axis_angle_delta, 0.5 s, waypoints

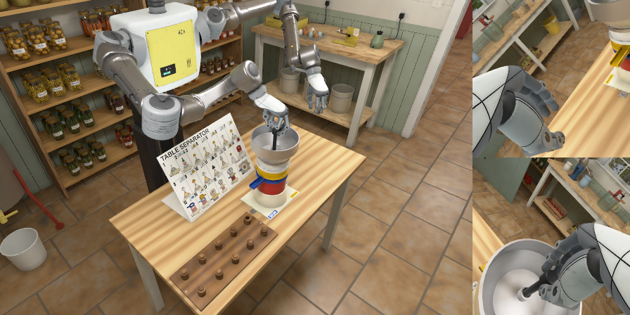R 574 89 342, 3 0 -100, 94 34 3, 18, tips 16 33 134, 26 66 135, 5 67 135, -11 46 60. L 543 409 282, 0 0 -100, -91 41 0, 32, tips 15 -26 134, 25 -75 135, 6 -75 135, -11 -44 71. Base. Camera 1123 -688 971, -54 56 -63, 72 69 -1

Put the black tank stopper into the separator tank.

right position: -0.3 -3.2 2.7; rotation: -0.08 0.47 0.88 1.2; gripper: 3.3; thumb: -0.1 -0.8 0.0; index: -0.1 1.1 0.0; middle: 0.1 0.7 0.0; ring: 0.0 -0.3 0.7
left position: 0.0 0.0 0.0; gripper: 3.2; thumb: 0.0 0.0 0.0; index: 0.0 -0.1 0.0; ring: 0.0 0.0 0.0
base: 0.0 0.0 0.0
